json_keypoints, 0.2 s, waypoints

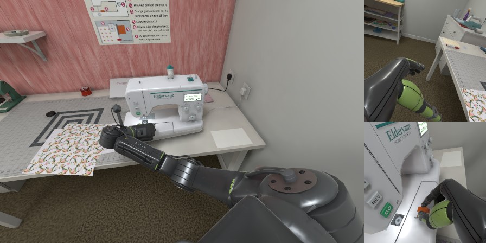R 596 -202 113, 68 -36 -64, -47 -88 -1, 2, tips 15 35 124, 16 58 125, 6 45 63, -10 43 56, -22 42 51. L 493 364 163, 77 -14 -62, -19 -98 -1, 96, tips 15 12 123, 21 -106 124, 4 -106 125, -13 -107 122, -28 -104 102. Base. Head -35 42. Camera 90 -47 596, 61 -43 -66, -58 -82 0
{"right": {"points": [514.3, -159.1, 190.3, 600.8, -192.7, 113.4, 590.6, -211.8, 113.3], "thumb": [15.1, 35.0, 123.6], "index": [15.8, 58.1, 125.1], "middle": [6.5, 45.3, 63.0], "ring": [-9.9, 42.8, 56.2], "little": [-22.2, 42.2, 51.1]}, "left": {"points": [399.7, 380.5, 237.5, 481.8, 306.7, 162.8, 503.3, 420.7, 163.8], "thumb": [15.0, 12.0, 123.1], "index": [21.1, -105.7, 124.2], "middle": [4.0, -106.2, 125.3], "ring": [-12.5, -106.9, 121.5], "little": [-28.1, -104.4, 102.2]}, "base": [0.0, 0.0, 0.000], "head": [-0.616, 0.727]}

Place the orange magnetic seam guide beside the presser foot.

{"right": {"points": [542.1, -169.6, 192.2, 625.5, -205.4, 113.0, 615.4, -222.6, 112.7], "thumb": [17.2, 53.7, 117.1], "index": [19.0, 39.0, 117.3], "middle": [6.4, 45.3, 63.0], "ring": [-10.0, 43.0, 56.0], "little": [-21.9, 42.2, 51.0]}, "left": {"points": [400.0, 380.3, 237.7, 482.1, 306.5, 163.0, 503.5, 420.5, 164.0]}}
